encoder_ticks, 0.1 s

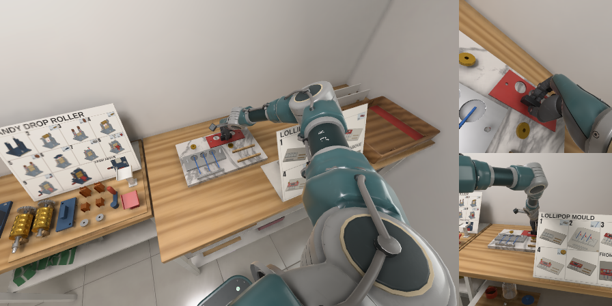R joints 80 49 -121 63 62 -23 57, 655 -389 44, 0 -2 -100, 98 -20 1, 9, tips 15 34 124, 23 57 126, 6 57 125, -10 40 62, -21 39 56. Torso joints 835. Base. Head -34 51. Camera 117 -48 700, 52 -35 -78, -56 -83 0
2957,2604,667,2767,2751,1792,2699,9,15,34,124,23,57,126,6,57,125,-10,40,62,-21,39,56,835,0,0,2048,1660,2627

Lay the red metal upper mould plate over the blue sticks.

2957,2604,667,2766,2752,1792,2698,0,17,56,117,21,47,122,6,47,120,-10,40,59,-20,40,54,835,0,0,2048,1660,2627
